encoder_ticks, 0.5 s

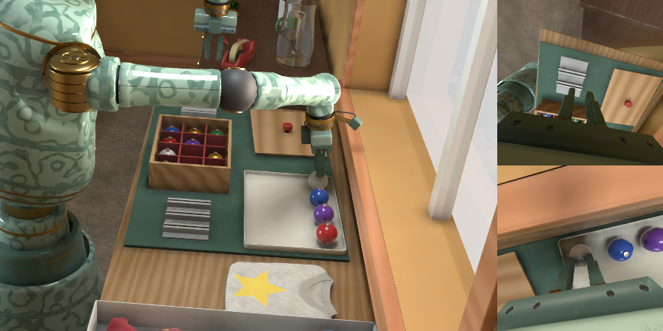R joints 104 15 -113 51 -103 81 28, 680 -179 830, 13 -4 -99, -29 -96 0, 24. L joints 120 48 -105 104 -111 104 -85, 510 239 958, 0 0 -100, 96 -28 0, 20. Torso joints 239. Base. Camera -31 -1631 1768, 29 81 -51, 95 -29 9
3227,2224,758,2627,874,2968,2372,24,3418,2593,854,3227,786,3229,1079,20,239,0,0,2048

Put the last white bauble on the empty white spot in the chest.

3237,2226,758,2633,875,2976,2370,8,3418,2593,854,3228,786,3229,1079,20,239,0,0,2048
